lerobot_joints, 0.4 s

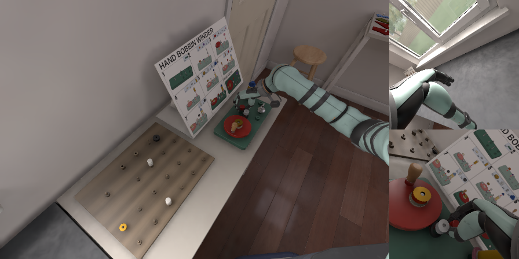R joints -31 31 56 102 84 -79 2, 154 -657 46, -1 1 -100, 90 -44 -1, 7, tips 15 30 104, 20 47 104, 6 52 105. L joints 68 -15 26 106 43 -162 56, 538 157 319, 0 0 -100, -100 0 0, 81, tips 13 10 103, 18 -89 104, 3 -90 105. Torso joints 266. Base. Camera 402 -136 612, -7 -60 -79, -100 8 3
{"right_j1.pos": -31.4, "right_j2.pos": 31.3, "right_j3.pos": 56.1, "right_j4.pos": 101.6, "right_j5.pos": 83.7, "right_j6.pos": -78.7, "right_j7.pos": 2.4, "right_grip.pos": 8, "right_thumb_x.pos": 15.1, "right_thumb_y.pos": 30.4, "right_thumb_z.pos": 103.6, "right_index_x.pos": 19.9, "right_index_y.pos": 46.8, "right_index_z.pos": 104.2, "right_middle_x.pos": 5.6, "right_middle_y.pos": 52.5, "right_middle_z.pos": 104.7, "left_j1.pos": 68.0, "left_j2.pos": -15.3, "left_j3.pos": 25.9, "left_j4.pos": 106.3, "left_j5.pos": 42.7, "left_j6.pos": -162.0, "left_j7.pos": 56.5, "left_grip.pos": 100, "left_thumb_x.pos": 12.8, "left_thumb_y.pos": 10.3, "left_thumb_z.pos": 103.3, "left_index_x.pos": 17.8, "left_index_y.pos": -89.0, "left_index_z.pos": 104.3, "left_middle_x.pos": 3.4, "left_middle_y.pos": -89.5, "left_middle_z.pos": 105.3, "t1.pos": 266.3, "forward.pos": 0.0, "left.pos": 0.0, "turn_left.pos": 0.0}

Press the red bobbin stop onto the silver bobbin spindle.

{"right_j1.pos": -31.3, "right_j2.pos": 32.0, "right_j3.pos": 56.8, "right_j4.pos": 101.6, "right_j5.pos": 84.3, "right_j6.pos": -79.5, "right_j7.pos": 3.0, "right_grip.pos": 0, "right_thumb_x.pos": 14.9, "right_thumb_y.pos": 46.5, "right_thumb_z.pos": 97.4, "right_index_x.pos": 18.2, "right_index_y.pos": 39.0, "right_index_z.pos": 101.8, "right_middle_x.pos": 5.0, "right_middle_y.pos": 44.0, "right_middle_z.pos": 101.1, "left_j1.pos": 67.7, "left_j2.pos": -15.2, "left_j3.pos": 25.5, "left_j4.pos": 106.1, "left_j5.pos": 42.6, "left_j6.pos": -161.7, "left_j7.pos": 56.5, "left_grip.pos": 100, "left_thumb_x.pos": 12.8, "left_thumb_y.pos": 10.3, "left_thumb_z.pos": 103.3, "left_index_x.pos": 17.8, "left_index_y.pos": -89.0, "left_index_z.pos": 104.3, "left_middle_x.pos": 3.4, "left_middle_y.pos": -89.5, "left_middle_z.pos": 105.3, "t1.pos": 266.8, "forward.pos": -0.1, "left.pos": -0.1, "turn_left.pos": 0.0}
